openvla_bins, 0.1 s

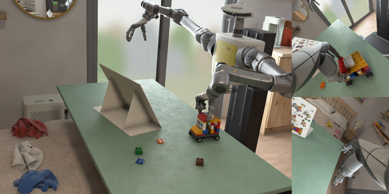R -57 -395 2284, -6 94 34, -92 8 -38, 104, tips 9 -10 133, 25 112 135, 6 113 135, -11 113 131. L 282 90 1624, -7 93 36, 40 36 -84, 41, tips 12 -11 133, 17 -87 135, 7 -48 68, -11 -46 60. Base. Camera 749, 6 -94 -34

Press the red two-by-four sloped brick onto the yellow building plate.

128 128 128 128 128 128 255 128 128 128 128 128 128 128 128 128 128 128 128 128 128 128 128 128 128 99 128 128 128 128 128 128 128 128 128 128 128 128 128 128 128
